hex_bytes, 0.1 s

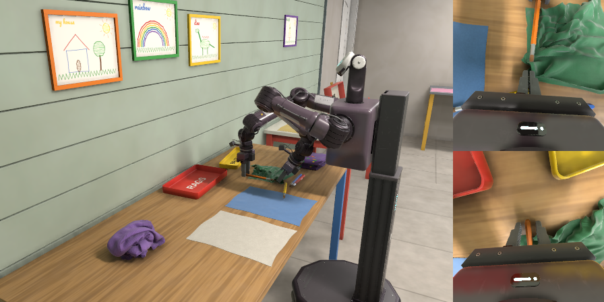R 101 692 1775, 0 100 0, 53 0 85, 30. L 264 682 1669, -45 85 27, 49 -2 87, 2. Base. Camera 1486, 0 31 95, 100 0 0

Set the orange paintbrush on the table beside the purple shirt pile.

800800800800800800BAD800800800800800800FFF800800800
